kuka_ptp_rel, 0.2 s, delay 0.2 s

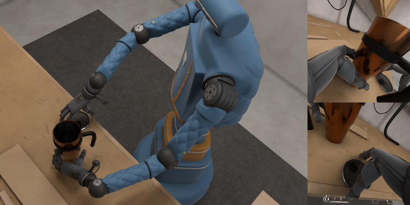R joints 75 -11 -97 45 -124 40 -135, 595 155 20, -1 10 -100, 88 47 4, 96, tips 17 -23 117, 30 112 121, 6 116 120, -18 111 118. L joints 31 23 16 59 82 -70 -5, 600 351 69, 12 -91 -40, -99 -13 -1, 95, tips 16 7 123, 29 -104 124, 6 -105 125, -17 -101 121. Torso joints 416. Camera 430 963 1314, -12 -58 -81, -99 1 14

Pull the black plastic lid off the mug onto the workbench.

R: PTP_REL {A1 0.98, A2 5.05, A3 2.44, A4 7.00, A5 -0.11, A6 0.07, A7 5.22}
R: SET_thumb({thumb_x -0.3, thumb_y 1.0, thumb_z 0.5})
L: PTP_REL {A1 2.08, A2 3.22, A3 0.91, A4 -2.73, A5 1.17, A6 -2.92, A7 -0.38}
L: GRIP(96.0)
